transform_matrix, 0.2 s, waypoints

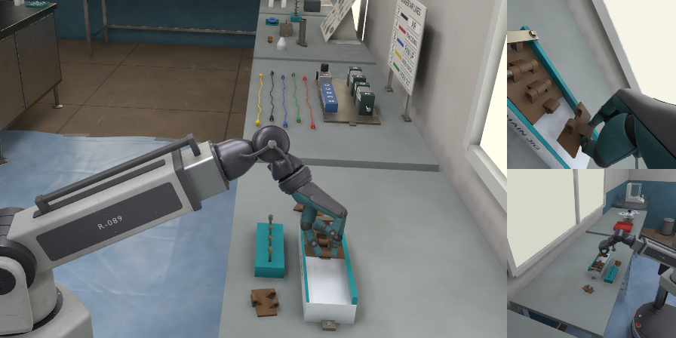R 375 -486 982, -32 -19 -93, 51 -86 0, 0, tips 15 39 121, 15 67 123, 7 33 70, -8 29 64, -17 30 57. Base. Camera -465 -793 1583, 78 44 -44, 50 -86 4
matrix: 0.797 0.513 -0.320 0.375 0.478 -0.858 -0.186 -0.486 -0.370 -0.005 -0.929 0.982; gripper: 0.000; thumb: 0.015 0.039 0.121; index: 0.015 0.067 0.123; middle: 0.007 0.033 0.070; ring: -0.008 0.029 0.064; little: -0.017 0.030 0.057
base: 0.000 0.000 0.000

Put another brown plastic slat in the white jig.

matrix: 0.821 0.476 -0.315 0.376 0.435 -0.879 -0.195 -0.485 -0.370 0.023 -0.929 0.965; thumb: 0.017 0.048 0.118; index: 0.017 0.057 0.121; middle: 0.007 0.033 0.071; ring: -0.008 0.029 0.063; little: -0.016 0.031 0.057
